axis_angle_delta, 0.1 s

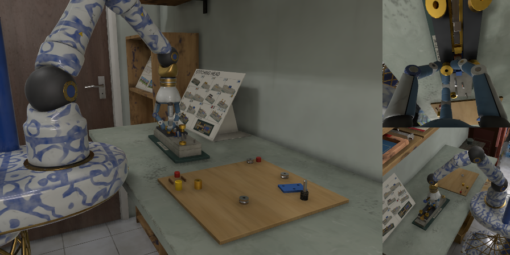R 442 237 85, -2 0 -100, 75 -66 -2, 20, tips 0 -17 146, 17 8 146, -16 8 146. Base. Camera 39 -784 351, 42 87 -24, 90 -44 -1

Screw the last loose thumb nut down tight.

position: 0.1 0.0 0.1; rotation: -0.02 -0.01 -1.00 24.5; gripper: 0.5; thumb: 0.0 1.4 -0.7; index: -1.9 -0.7 -1.0; middle: 1.9 -0.9 -1.0
base: 0.0 0.0 0.0
